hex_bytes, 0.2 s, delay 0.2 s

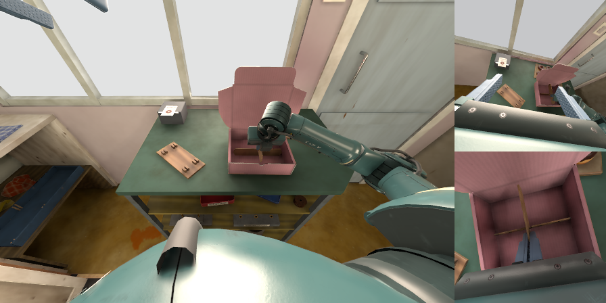R 123 396 413, 1 90 44, 100 0 -2, 2. L -233 12 302, 28 53 80, 96 -18 -22, 110. Base. Head -13 46. Camera 476, 0 71 70, 100 0 0

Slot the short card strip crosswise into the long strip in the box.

7C07FB881800800800FFF800800800800800800000800800800800800
